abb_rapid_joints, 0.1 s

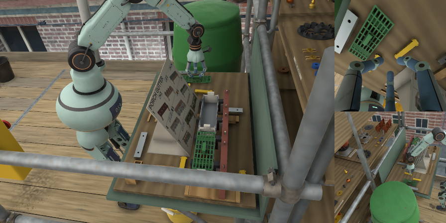R joints -25 39 95 -4 42 107, 480 226 119, -1 -1 -100, 19 -98 1, 36, tips 0 -26 147, 22 13 147, -22 13 147. Torso joints 310. Base. Camera 622 -947 879, -21 73 -65, 98 18 -11
MoveAbsJ [-24.9,39.1,94.6,-3.5,42.5,106.5], vmax, fine, tool0;
g_MoveTo 35.7;
Set_thumb [0.0,-25.7,146.8];
Set_index [22.3,13.2,146.9];
Set_middle [-22.3,13.2,146.8];
Set_torso [310.4];
Set_base [0.0,0.0,0.0];

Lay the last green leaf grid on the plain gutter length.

MoveAbsJ [-29.8,43.0,91.1,-3.7,41.8,118.5], vmax, fine, tool0;
g_MoveTo 35.3;
Set_thumb [0.0,-25.5,146.8];
Set_index [22.3,13.1,147.0];
Set_middle [-22.5,13.7,146.8];
Set_base [0.0,0.2,0.0];
